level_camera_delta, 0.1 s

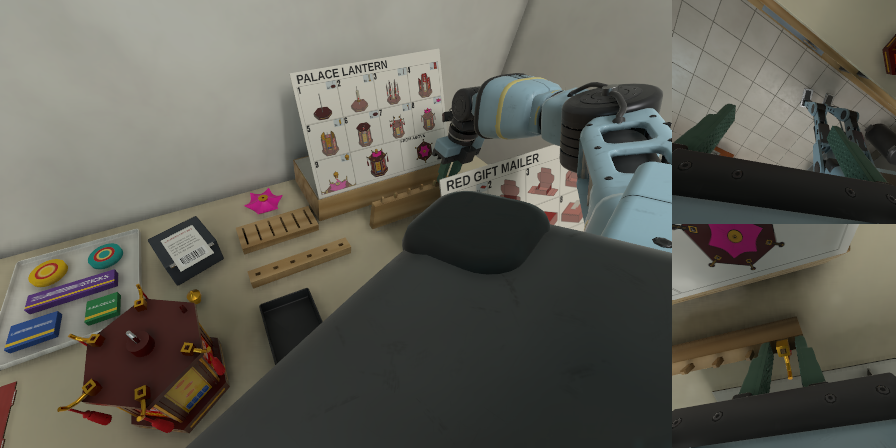R 301 513 666, -1 100 4, 91 0 40, 28. L -434 247 -215, -1 100 0, 71 0 71, 110. Base. Head -45 46. Camera 1394, 0 72 69, 100 0 0

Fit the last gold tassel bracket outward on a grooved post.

R500499500500500500496 B500500500
